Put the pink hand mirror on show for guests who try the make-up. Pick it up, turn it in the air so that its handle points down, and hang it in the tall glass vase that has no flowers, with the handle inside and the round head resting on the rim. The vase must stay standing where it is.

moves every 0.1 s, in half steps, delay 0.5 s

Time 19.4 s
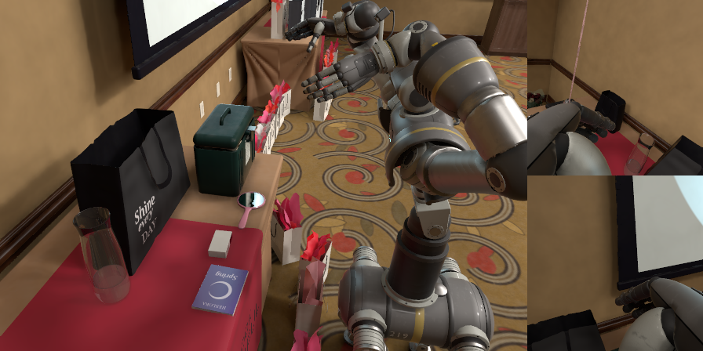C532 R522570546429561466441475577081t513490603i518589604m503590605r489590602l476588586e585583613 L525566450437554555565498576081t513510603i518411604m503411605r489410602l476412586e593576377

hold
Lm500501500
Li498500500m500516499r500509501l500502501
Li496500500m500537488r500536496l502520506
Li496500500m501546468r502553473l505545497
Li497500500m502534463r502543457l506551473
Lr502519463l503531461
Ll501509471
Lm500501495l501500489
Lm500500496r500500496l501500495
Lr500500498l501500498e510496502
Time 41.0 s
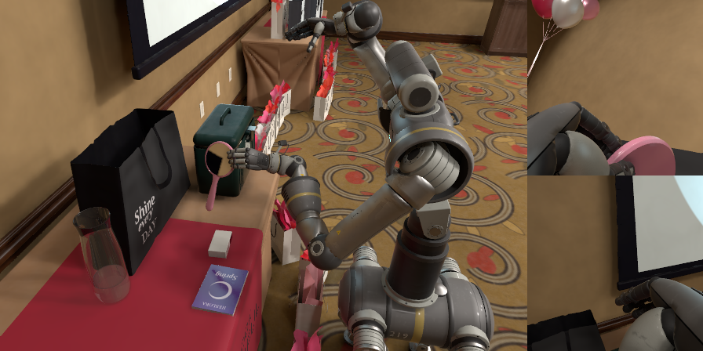C532 R522570546429561466441475577081t513490603i518589604m503590605r489590602l476588586e585583613 L470647513409523534540565564005t516470603i517451606m504455605r489458602l477457592e538680440

L449434435520492487500e472462499
L451432434520492487500e472460501
L452432435523492487500t495468483m500510494r502506497e470456503
L449434435520492487500e469452504
L448438437519492488500e469450504
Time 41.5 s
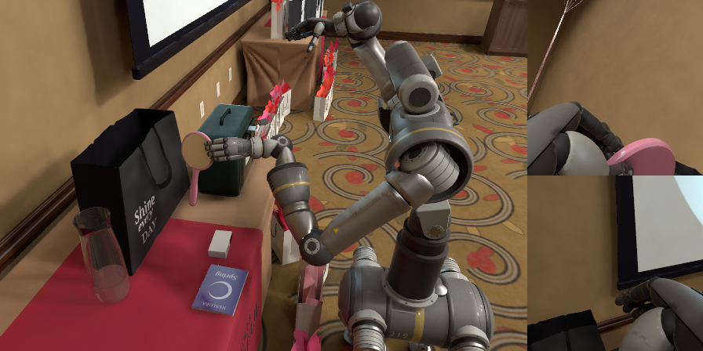C532 R522570546429561466441475577081t513490603i518589604m503590605r489590602l476588586e584583613 L457629494410528533542544579005t514471604i517452606m504454605r489457602l477457592e531673437

L445446442517494489500e473450503
L440456446515494492500t497466482i498524487r501506497e477452502
L434470452510496493500
L430484456507498496500
L424492461
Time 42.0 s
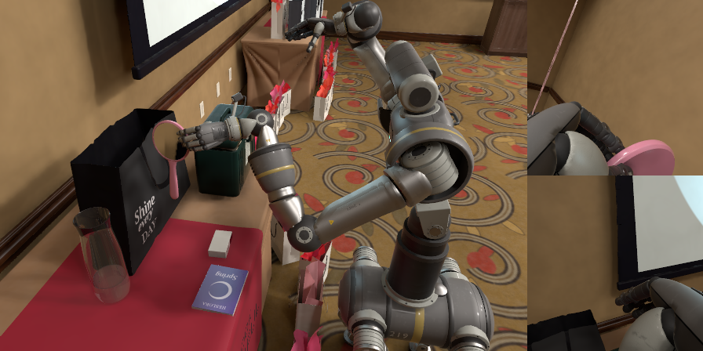C532 R522570546429561466441475577081t513490603i518589604m503590605r489590602l476588586e585583613 L442611476411533532541522589006t512472604i517453606m502454605r490456602l477457592e523661437

L421498464
L422500465
L422502465
L424502467e487448506
L427502467e487440509
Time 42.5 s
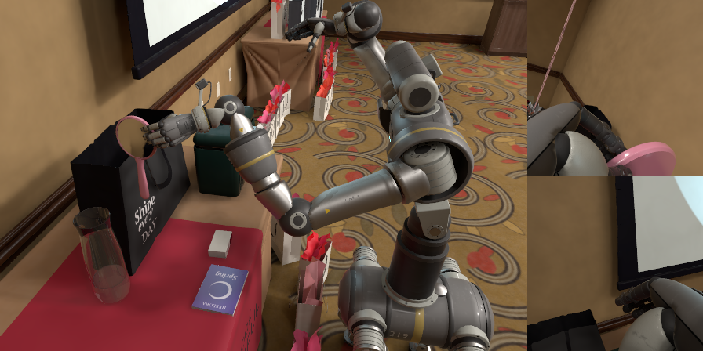C532 R522570546429561466441475577081t513490603i518589604m503590605r489590602l476588586e584583613 L424603462413535533538509592006t511472604i518454606m502454605r490455603l477457592e517649438

L439500469
L453500478t499465481i498523487l499501500
L469500487
L483500494
L492500497
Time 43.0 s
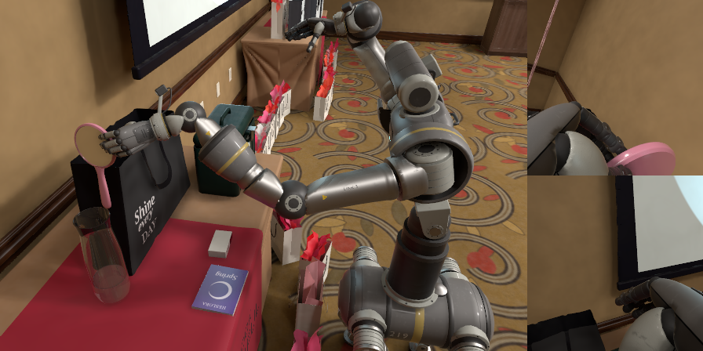C532 R522570546429561466442475577081t513490603i518589604m503590605r489590602l476588586e584583613 L402603453412535533539509592006t511473604i518454606m502454605r490455603l477457592e513637440

hold
Ll501501499
hold
Lt500466482
L500506500
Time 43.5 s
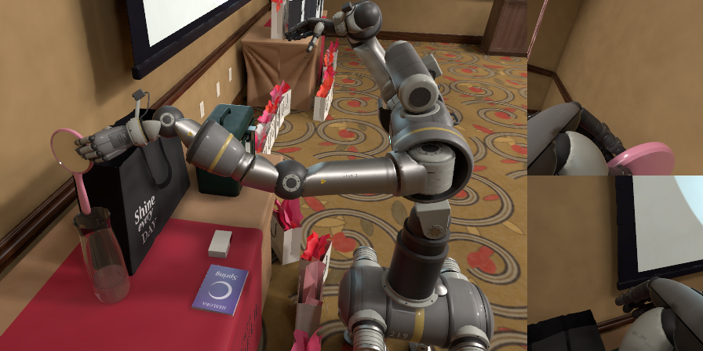C532 R522570546429561466441475577081t513490603i518589604m503590605r489590602l476588586e584583613 L393603448412535533538509592006t511473604i517454606m502454605r490455602l476458592e511625443

L500514500503498500500
L500530500506498500500
L500542500507498499500
L499554499507498499500
L500560500506498500500
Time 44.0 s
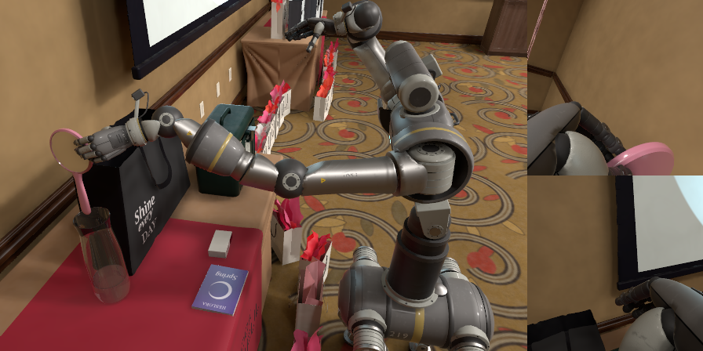C532 R522570546429561466441475577081t513490603i518589604m503590605r489590602l476588586e585583613 L392604448412535533538509592006t511473604i517454606m502454605r490455602l477458591e511624443

L500570500
L500572500
L500572500
L500570500
L500562500e509528492
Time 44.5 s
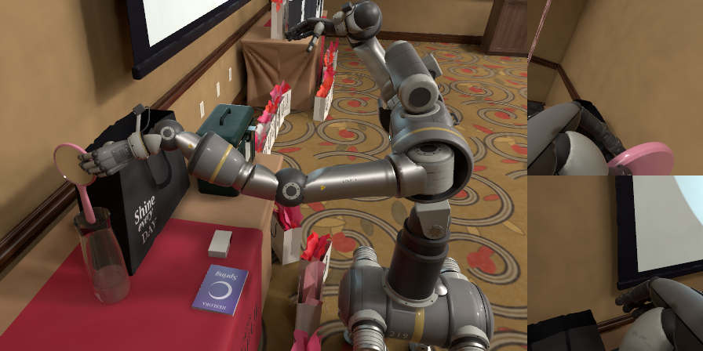C532 R522570546429561466441475577081t513490603i518589604m503590605r489590602l476588586e585583613 L392615448412534533537504593006t511473604i517454606m502454605r490455602l477458591e512630443

L501552501
L501538499t501465482
L500526500
L500516500
L501510501
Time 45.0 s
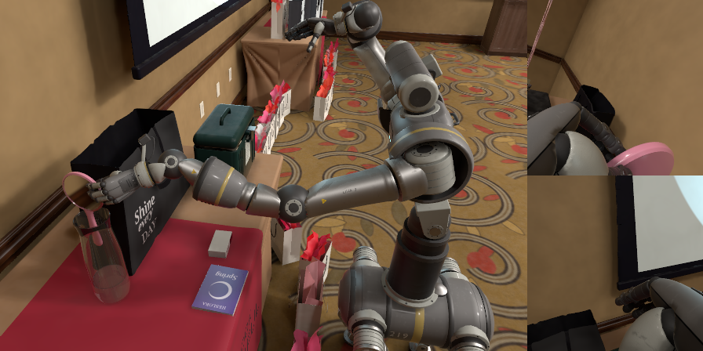C532 R522570546429561466441475577081t513490603i518589604m503590605r489590602l476588586e585583613 L392634448412534533536504593006t511473604i517454606m502454605r490455602l477458591e514642442

hold
hold
hold
Lt499481493i500513495m501505498r500503498
Lt501500500i500501500m500501500r500501500
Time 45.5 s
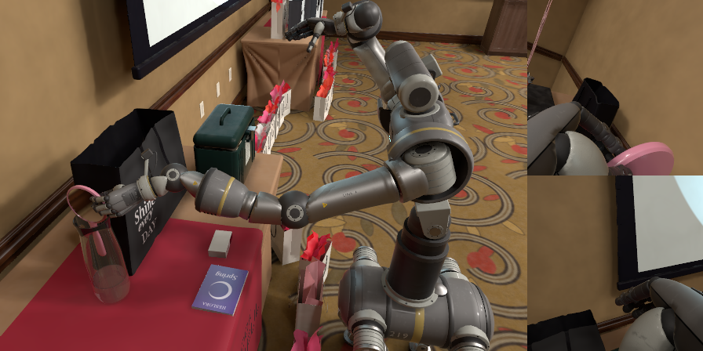C532 R522570546429561466441475577081t513490603i518589604m503590605r489590602l476588586e584583613 L392643448412534533536504593006t512473604i517454606m502454605r490455602l477458591e515646442

Lt500501500i499499500m500499500r500499500l500499500
hold
Lt499499499i500499499m500499499r500498500l500498500
Lt499500500m500498500r500498500l500498500
Lt499504499i500495499m500495500r500495500l499495500
Lt500506499i500489499m500491500r500492500l499490500
Lt501508500i500488500m501489500r500488500l499485501
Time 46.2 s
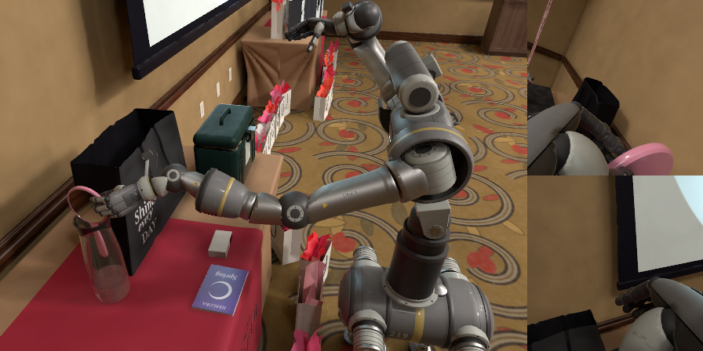C532 R522570546429561466441475577081t513490603i518589604m503590605r489590602l476588586e584583613 L392643448412534533536504593009t513475605i517453606m502454605r490455602l477458591e515646442

Lt501508500i500489500m501488500l500484501
Lt501509501i500490501m501489501r500490500l499487501
Lm501492500r500490500l501490500
Lt500503500l501493499
Lm500498500
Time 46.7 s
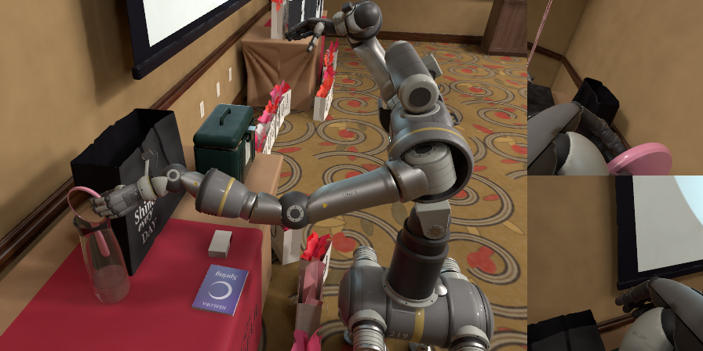C532 R522570546429561466441475577081t513490603i518589604m503590605r489590602l476588586e584583613 L392643448412533533536504593018t512478604i517447605m502448605r490449602l476452591e515646442

hold
hold
L503500497
L507498496
L517496492
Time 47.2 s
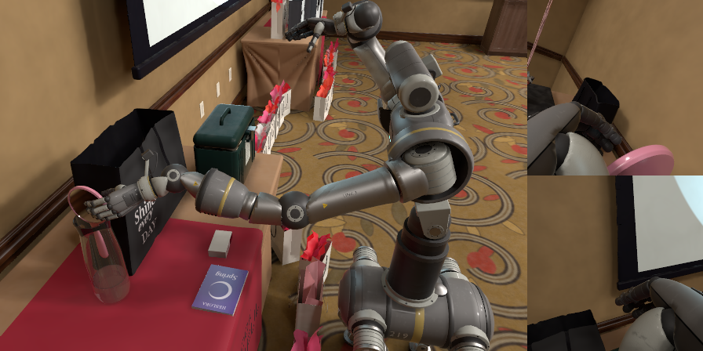C532 R522570546429561466441475577081t513490603i518589604m503590605r489590602l476588586e584583613 L392643448412533533536504593044t513489605i517433606m503433605r490433602l477432592e515646442

L530492489
L545488484
L556486479
L565484476e534542445
L569482475
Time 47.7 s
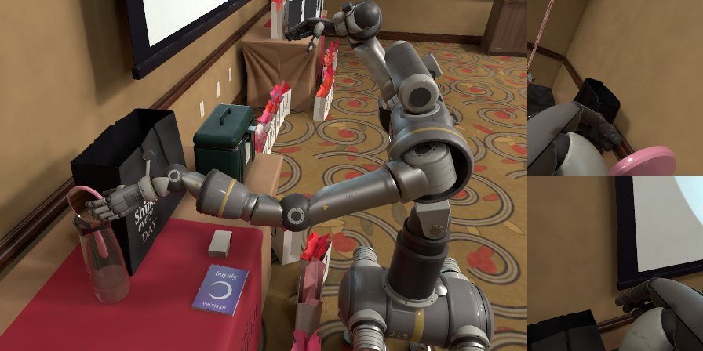C532 R522570546429561466441475577081t513490603i518589604m503590605r489590602l476588586e584583613 L394643448412534533536504593044t513489604i517433606m503432605r490432602l477430591e516647441

L569482475
L568484476
L559486479
L546488482e524512464
L533490486
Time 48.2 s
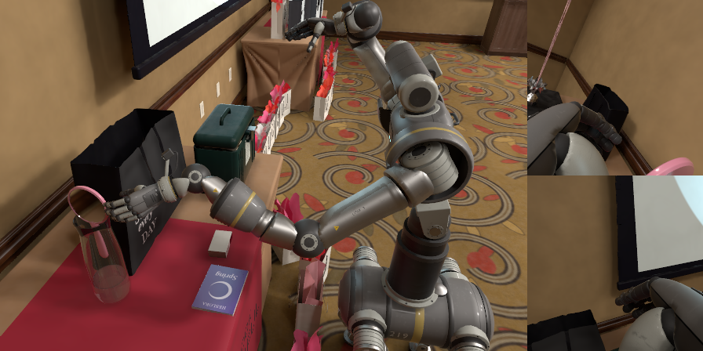C532 R522570546429561466441475577081t513490603i518589604m503590605r489590602l476588586e584583613 L408639442412534533536504593044t513489604i517433606m503432605r490432602l477430591e523659430

L522494491
L511498498
hold
hold
L499500499
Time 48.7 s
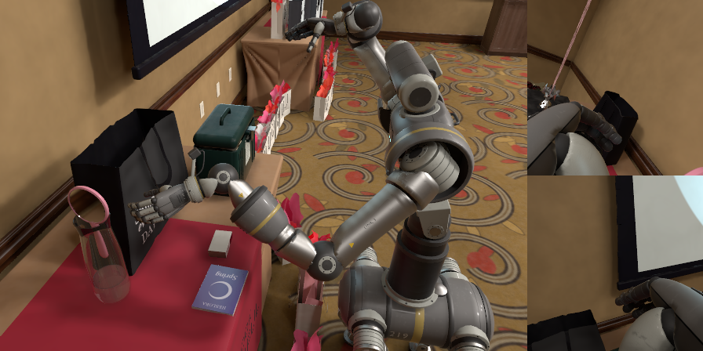C532 R522570546429561466441475577081t513490603i518589604m503590605r489590602l476588586e585583613 L424635436412533533536504593044t513489604i517433606m503432605r490432602l477430591e532666418

hold
hold
hold
hold
hold
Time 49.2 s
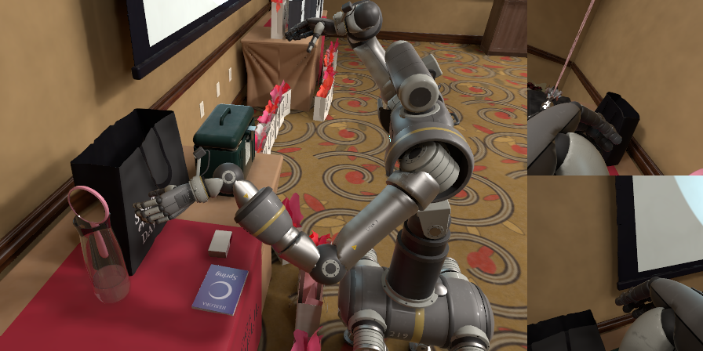C532 R522570546429561466441475577081t513490603i518589604m503590605r489590602l476588586e585583613 L427635436412534533536504593044t513489604i517433606m503432605r490432602l477430591e533666416

hold
hold
hold
hold
hold
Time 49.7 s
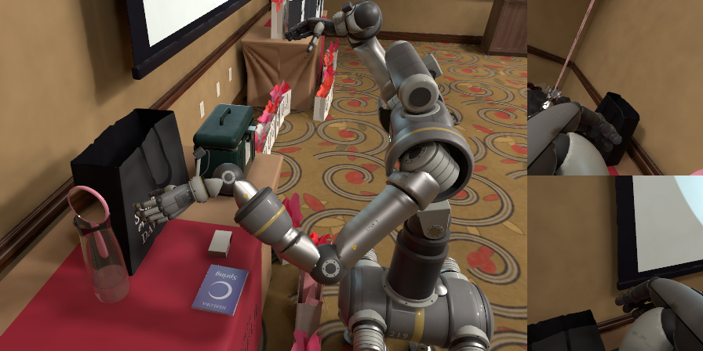C532 R522570546429561466441475577081t513490603i518589604m503590605r489590602l476588586e585583613 L426635435412533533536504593044t513489604i517433606m503432605r490432602l477430591e533666416

done
